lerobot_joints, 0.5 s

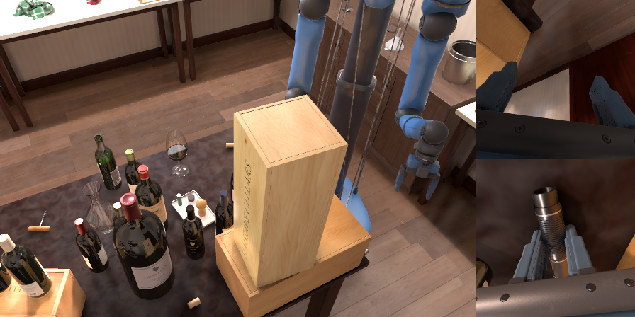R joints -4 19 48 -5 -60 35, 531 -202 779, 11 -6 -99, 50 87 0, 27. L joints 10 7 121 4 -109 -8, 500 278 1095, 33 0 -94, -1 100 0, 94. Torso joints 830. Base. Camera 1542 -2 2188, -65 -22 -73, -33 94 1
{"right_j1.pos": -3.7, "right_j2.pos": 18.7, "right_j3.pos": 47.6, "right_j4.pos": -4.5, "right_j5.pos": -60.1, "right_j6.pos": 35.4, "right_grip.pos": 29, "left_j1.pos": 10.3, "left_j2.pos": 6.8, "left_j3.pos": 121.4, "left_j4.pos": 3.7, "left_j5.pos": -109.1, "left_j6.pos": -8.1, "left_grip.pos": 100, "t1.pos": 830.4, "forward.pos": 0.0, "left.pos": 0.0, "turn_left.pos": 0.0}

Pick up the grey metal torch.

{"right_j1.pos": -3.6, "right_j2.pos": 13.9, "right_j3.pos": 63.2, "right_j4.pos": -3.7, "right_j5.pos": -70.7, "right_j6.pos": 34.9, "right_grip.pos": 0, "left_j1.pos": 10.3, "left_j2.pos": 6.7, "left_j3.pos": 121.6, "left_j4.pos": 3.7, "left_j5.pos": -109.2, "left_j6.pos": -8.1, "left_grip.pos": 100, "t1.pos": 830.4, "forward.pos": -0.2, "left.pos": 0.0, "turn_left.pos": 0.0}
